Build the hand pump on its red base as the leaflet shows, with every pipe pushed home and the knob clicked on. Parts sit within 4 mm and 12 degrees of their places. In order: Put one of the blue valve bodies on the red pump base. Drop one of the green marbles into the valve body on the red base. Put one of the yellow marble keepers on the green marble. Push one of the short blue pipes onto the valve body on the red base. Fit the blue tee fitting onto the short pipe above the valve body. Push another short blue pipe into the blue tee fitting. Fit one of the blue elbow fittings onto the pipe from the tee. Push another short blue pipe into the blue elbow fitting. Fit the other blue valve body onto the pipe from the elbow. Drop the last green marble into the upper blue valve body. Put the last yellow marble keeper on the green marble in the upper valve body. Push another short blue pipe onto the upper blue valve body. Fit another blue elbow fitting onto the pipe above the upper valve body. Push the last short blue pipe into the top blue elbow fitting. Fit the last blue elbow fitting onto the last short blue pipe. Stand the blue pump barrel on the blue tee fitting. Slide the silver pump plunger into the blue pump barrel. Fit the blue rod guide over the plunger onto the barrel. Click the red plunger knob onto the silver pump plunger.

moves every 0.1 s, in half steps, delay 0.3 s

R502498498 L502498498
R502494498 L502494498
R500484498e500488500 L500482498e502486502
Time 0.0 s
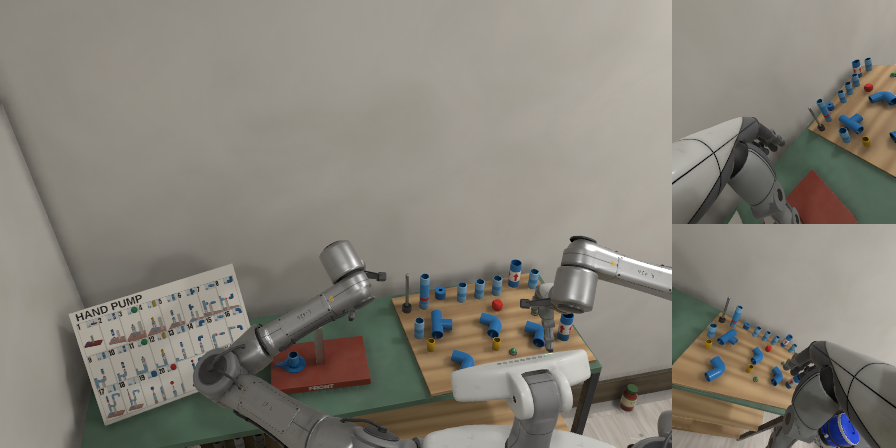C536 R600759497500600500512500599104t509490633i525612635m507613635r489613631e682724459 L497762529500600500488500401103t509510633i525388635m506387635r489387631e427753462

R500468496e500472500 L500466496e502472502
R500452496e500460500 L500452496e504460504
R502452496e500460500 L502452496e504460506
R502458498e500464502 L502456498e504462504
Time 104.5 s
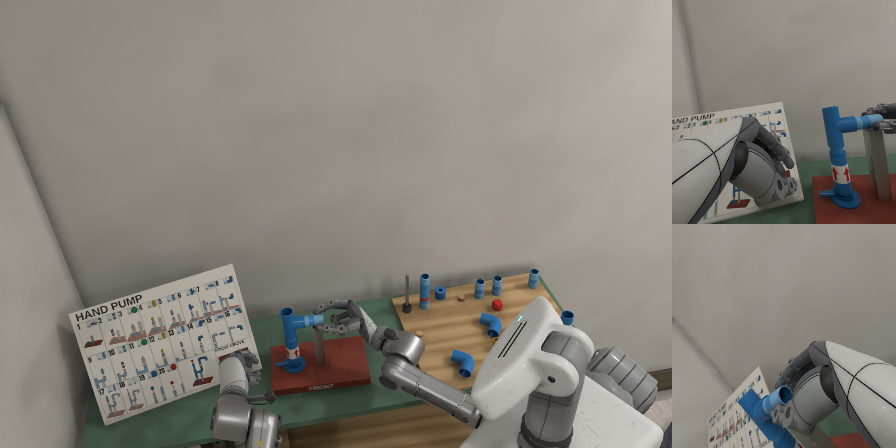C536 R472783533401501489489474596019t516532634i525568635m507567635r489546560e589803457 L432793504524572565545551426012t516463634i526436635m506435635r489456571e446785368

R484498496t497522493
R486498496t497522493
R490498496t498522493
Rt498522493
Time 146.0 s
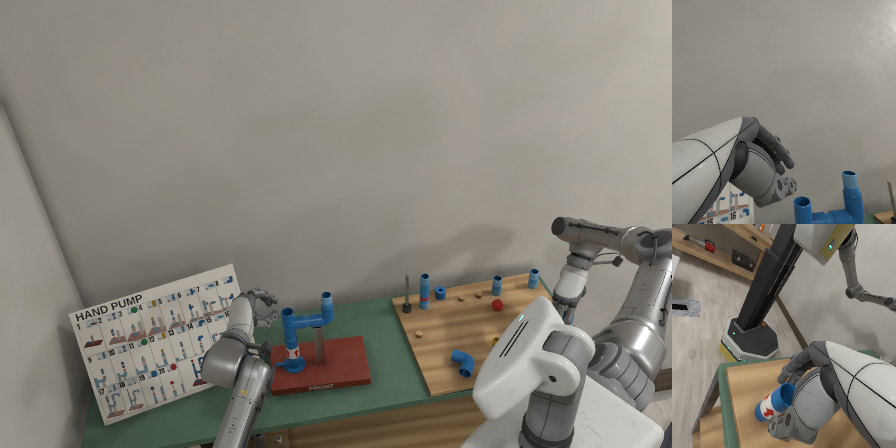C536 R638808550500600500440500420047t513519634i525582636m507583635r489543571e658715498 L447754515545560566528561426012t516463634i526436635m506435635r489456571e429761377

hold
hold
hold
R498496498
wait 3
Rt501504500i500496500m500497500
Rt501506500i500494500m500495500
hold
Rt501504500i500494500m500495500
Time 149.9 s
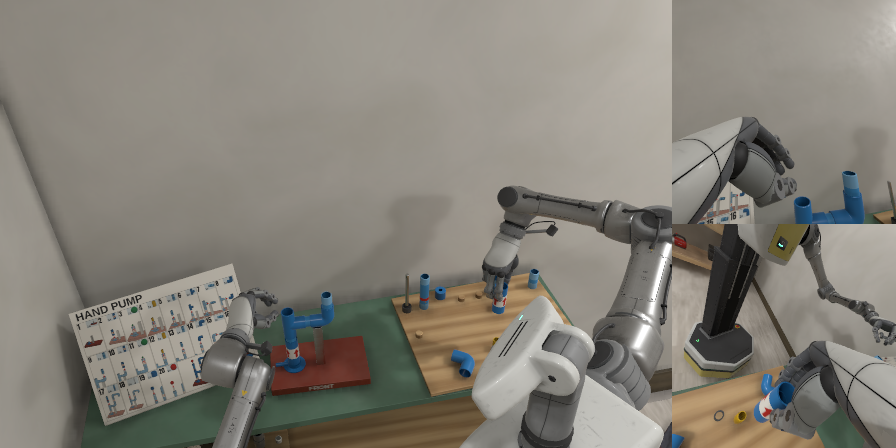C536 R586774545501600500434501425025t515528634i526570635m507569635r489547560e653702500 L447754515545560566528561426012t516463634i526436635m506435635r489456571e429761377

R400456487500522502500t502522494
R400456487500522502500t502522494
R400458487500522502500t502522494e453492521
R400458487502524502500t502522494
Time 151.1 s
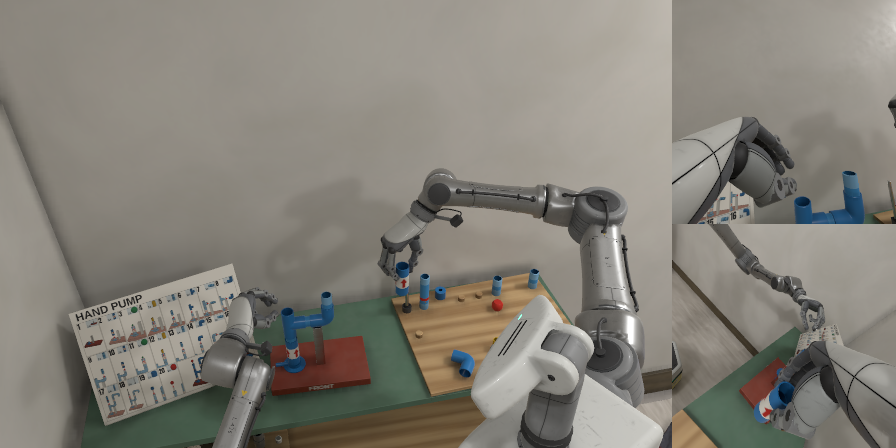C536 R519748538500600500406500466025t515528634i526569636m507569635r489547560e621696513 L447754515545560566528561426012t516463634i526436635m506435635r489456571e429761377

R396470489502518502500t502522494i498486496
R396474489502518502500t502522494e406488501
R404484489502516502500t502522494e412490498
R416494490502512502500t502522493e418498496
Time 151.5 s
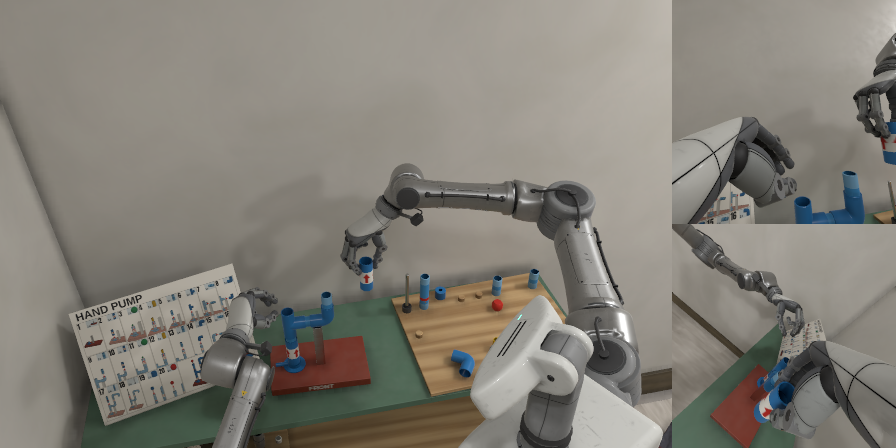C536 R497741536500600500402500480025t515528634i526569636m507569635r489547560e604693515 L447754515545560566528561426012t516463634i526436635m506435635r489456571e429761377

R440508494502508500500t502522493
R470518497t502522493
R492518500502502502500t502522494i497486495
R502512500t501518496i497488496m500493498
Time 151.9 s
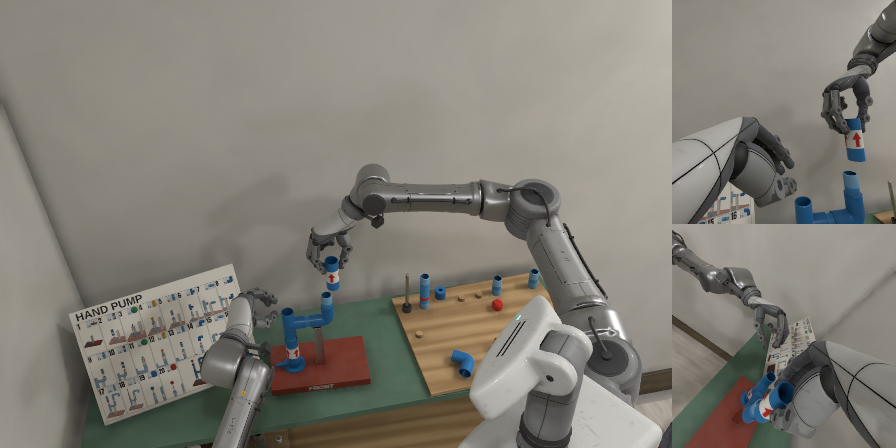C536 R480739534499600499401499488025t515528634i527569636m507569635r489547560e592691514 L446754515545559566528561426012t516463634i526436635m506435635r489456571e429761377

Rt501515496i497489496m500495498
Rt501515496
Rt501516496i499490497
Rt501516496i499490497
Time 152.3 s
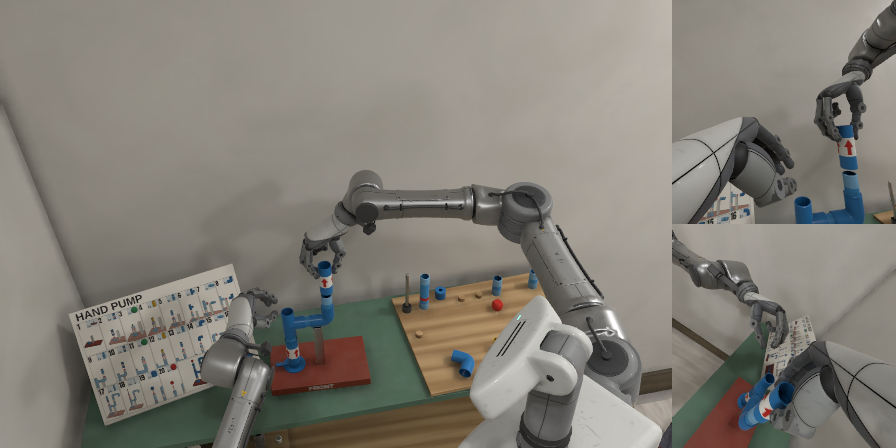C536 R478742534499600500401499490025t515527634i525569636m507569635r489547560e588693514 L447753515545559566528561426012t516463634i526436635m506435635r489456571e429761377

Rt501517496m499496499
Rt501516496
Rt501516496
Rt501516496
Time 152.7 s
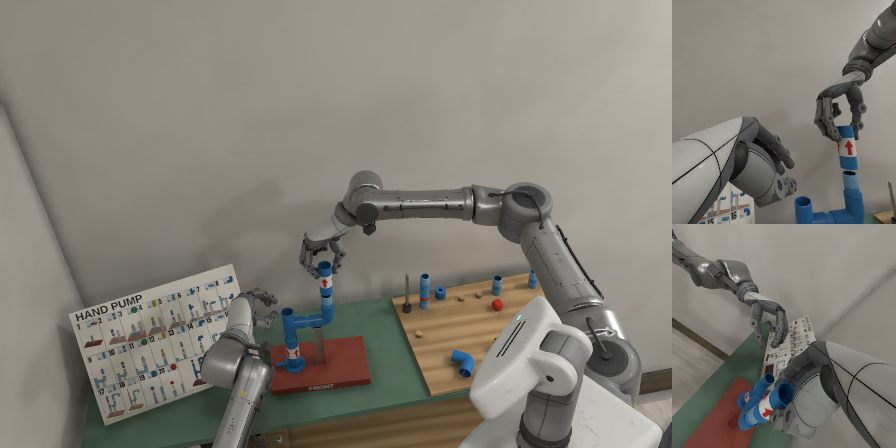C536 R478743534499600500401499490025t515527634i526569635m507569635r489547560e588693514 L446754515546559566528561426012t516463634i526436635m506435635r489456571e429761377

Rt501516496
R504498496t501516496
Rt501516496
Rt501516496
R502498498t501516496
Rt501516496
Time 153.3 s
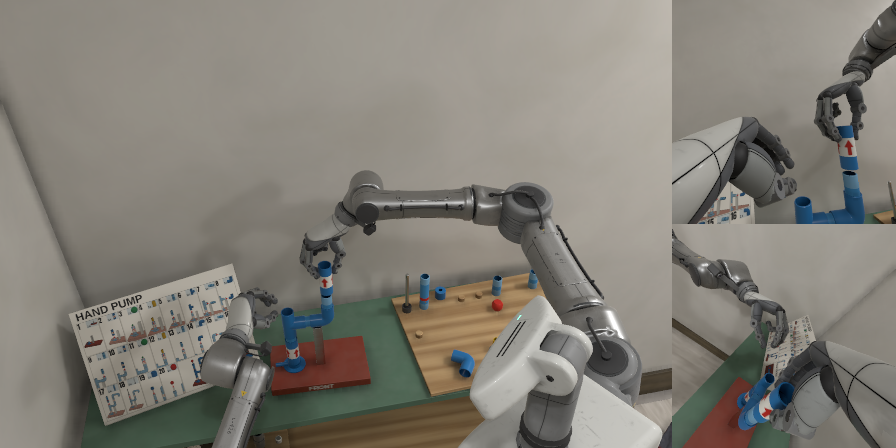C536 R478743534499600500401499490025t515527634i526569635m506569635r489547560e588693514 L446754515546559566528561426012t516463634i526436635m506435635r489456571e429761377

R502500498t501516496
R500504498498500500500t501516496
R498510500496500502500t501516496
R498514498t501516496
R500516498t501516496
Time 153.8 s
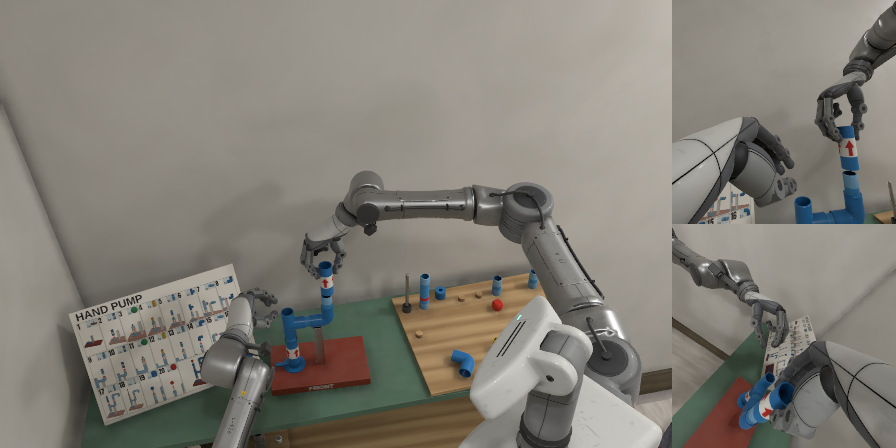C536 R478743534499600500401499490025t515527634i526569635m506569635r489547560e588693514 L446754515546559566528561426012t516463634i526436635m506435635r489456571e429761377

R500516496t501516496
R500516496t501516496
R500516496t501516496
R500516498500500498500t501516496
